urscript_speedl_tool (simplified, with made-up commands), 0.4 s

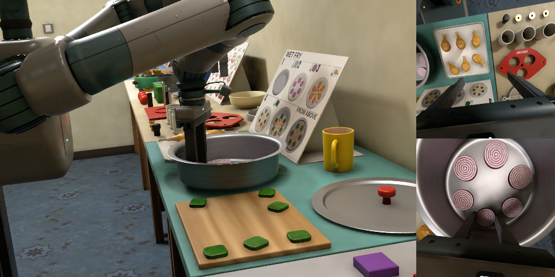R -53 373 1213, 0 100 -1, -32 -1 -95, 55. L 23 173 1604, 0 100 0, -20 0 98, 128. Base. Camera 391, -2 24 97, 100 7 0

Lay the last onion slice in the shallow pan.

right: speedl(in_tool([0.000, 0.002, -0.001, 0.00, 0.00, 0.00]), a=5)
right: rq_move(118)
left: speedl(in_tool([0.024, -0.033, 0.001, 0.01, -0.01, 0.00]), a=5)
left: rq_move(80)
set_base([0.000, 0.000, 0.000])
